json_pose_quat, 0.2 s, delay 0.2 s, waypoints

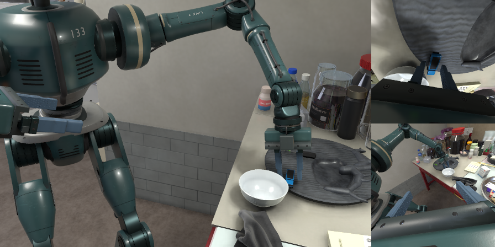R 430 -40 1093, -16 91 -39, 98 19 4, 110. L 480 480 821, 33 -6 -94, 69 70 19, 38. Camera 1022 -90 1376, -79 39 -48, 45 90 0
{"right": {"position": [0.430, -0.040, 1.093], "rotation": [0.417, -0.521, -0.650, -0.364], "gripper": 0.110}, "left": {"position": [0.480, 0.480, 0.821], "rotation": [0.164, 0.387, 0.907, 0.037], "gripper": 0.038}}

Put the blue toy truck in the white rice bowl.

{"left": {"rotation": [0.159, 0.388, 0.907, 0.040], "gripper": 0.016}}
